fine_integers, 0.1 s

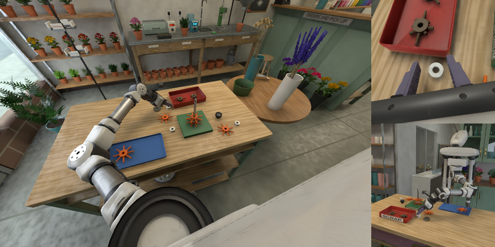R 879 -147 47, 22 -67 -71, -95 -31 0, 48. Base. Camera 243 -28 560, 62 -24 -75, -36 -93 0
87919,-14692,4673,20689,-14929,8520,4807,0,0,0

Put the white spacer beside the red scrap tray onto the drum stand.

87919,-14691,2372,20685,-14914,8523,4807,4,1,0
